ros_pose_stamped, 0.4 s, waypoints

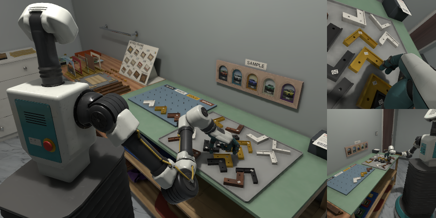R 396 -482 50, 1 -3 -100, 31 -95 3, 83, tips 15 -3 124, 24 96 125, 6 96 125, -10 40 66, -22 39 60. Base. Camera -507 -611 754, 80 36 -47, 38 -92 -6
pose: {position: {x: 0.3957, y: -0.4822, z: 0.0498}, orientation: {x: 0.988, y: 0.155, z: 0.003, w: 0.016}}
gripper: {position: 0.0834}
thumb: {thumb_x: 0.0153, thumb_y: -0.0025, thumb_z: 0.1244}
index: {index_x: 0.0238, index_y: 0.0958, index_z: 0.1253}
middle: {middle_x: 0.0062, middle_y: 0.0959, middle_z: 0.1248}
ring: {ring_x: -0.0098, ring_y: 0.0403, ring_z: 0.0659}
little: {little_x: -0.0216, little_y: 0.0393, little_z: 0.0599}
base: {forward: 0.0000, left: 0.0000, turn_left: 0.000}

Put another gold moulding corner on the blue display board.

pose: {position: {x: 0.3925, y: -0.4835, z: 0.0280}, orientation: {x: 0.988, y: 0.152, z: 0.001, w: 0.014}}
gripper: {position: 0.0838}
thumb: {thumb_x: 0.0151, thumb_y: -0.0029, thumb_z: 0.1243}
ring: {ring_x: -0.0098, ring_y: 0.0403, ring_z: 0.0653}
little: {little_x: -0.0215, little_y: 0.0394, little_z: 0.0599}
